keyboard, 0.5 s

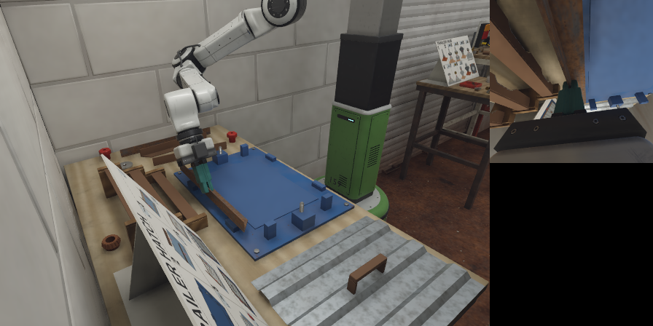R -116 434 675, 27 87 -41, 83 1 55, 3. Base. Camera 493, -2 48 88, 100 4 0

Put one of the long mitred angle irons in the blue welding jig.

> d12 f1 s2 i1 x3
